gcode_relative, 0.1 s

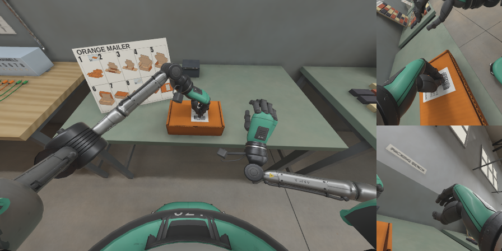R 440 -227 1012, 96 -14 -24, 21 -20 96, 24, tips 15 27 124, 21 66 125, 4 66 125, -13 67 122, -28 68 109. L 490 -48 927, 1 1 -100, -7 100 1, 0, tips 14 -51 121, 22 -48 124, 5 -50 124, -13 -51 122, -27 -53 109. Base. Head 0 48. Camera 112 0 1337, 61 0 -79, 0 -100 0

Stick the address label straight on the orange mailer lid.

T1 G91 G1 X0.0 Y0.0 Z0.0 A0.0 B0.0 C0.0 S23.8
T2 G91 G1 X-4.3 Y-5.5 Z-0.2 A-0.2 B-0.1 C-0.4 S0.0
